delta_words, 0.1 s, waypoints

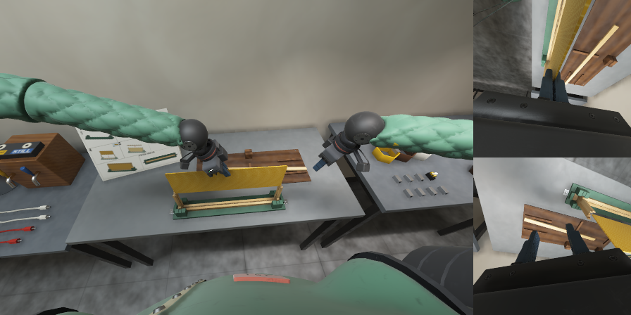R 314 523 400, -12 98 17, -81 0 -58, 50. L -36 528 366, 42 91 3, -8 0 100, 2. Head -9 50. Camera 807, 0 77 64, 100 0 0

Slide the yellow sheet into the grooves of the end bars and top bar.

R near 1 tipaway 0 L down 4 ccw 1 tipright 1 close 2 E498498
